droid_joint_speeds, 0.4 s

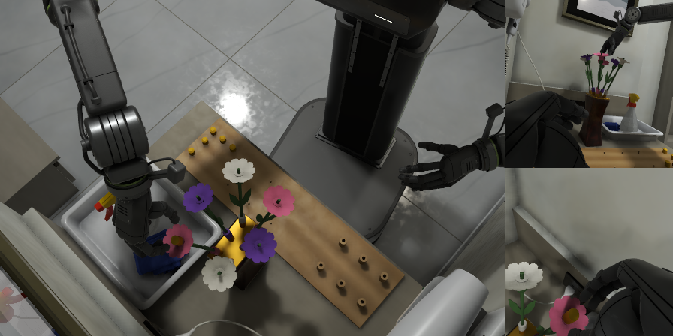R joints 105 31 -112 87 94 -52 61, 590 -71 1117, -25 28 -93, 97 5 -25, 30, tips 13 18 104, 20 61 105, 5 61 105, -8 34 55, -18 33 50. L joints -55 13 21 115 122 -61 -61, 197 201 925, 15 -87 -47, -91 6 -40, 81, tips 13 11 103, 17 -89 104, 3 -90 106, -11 -90 102, -24 -88 86. Torso joints 835. Base. Camera 687 201 1912, -29 -25 -92, -52 85 -6

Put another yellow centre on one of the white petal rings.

[0.12, 0.56, -0.16, 0.78, -0.42, 0.08, 0.13, 0.63, 0.000, 0.000, 0.000, 0.000, 0.000, 0.000, 0.000, 0.000, 0.000, 0.000, 0.000, 0.000, 0.000, 0.000, 0.000, 0.00, 0.00, 0.00, 0.00, 0.00, 0.00, 0.00, 0.00, 0.000, 0.000, 0.000, 0.000, 0.000, 0.000, 0.000, 0.000, 0.000, 0.000, 0.000, 0.000, 0.000, 0.000, 0.000, 0.000, 0.000, 0.000, 0.000]
